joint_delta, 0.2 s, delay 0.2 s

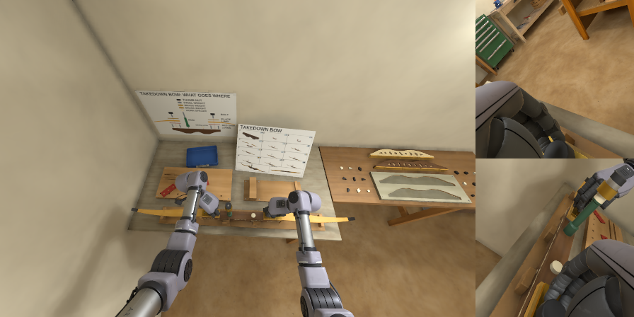R joints 10 1 83 37 -89 -84, 440 -175 113, 1 -1 -100, 10 99 -1, 23, tips 15 28 124, 22 66 125, 5 66 124, -11 40 61, -27 38 55. L joints 27 -7 58 26 -103 -118, 455 137 114, 0 1 -100, 56 83 1, 23, tips 14 -28 124, 22 -67 125, 5 -65 124, -11 -40 62, -27 -38 57. Torso joints 719. Base. Head 0 58. Camera 229 0 968, 53 0 -85, 0 -100 0

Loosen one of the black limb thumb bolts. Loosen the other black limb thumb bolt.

R667447238360298029486t501510498i500495499m500496499r500500497l500501498 L320519766548719951486t502489498i500506499m500504499r500500497l500500498 B500500500
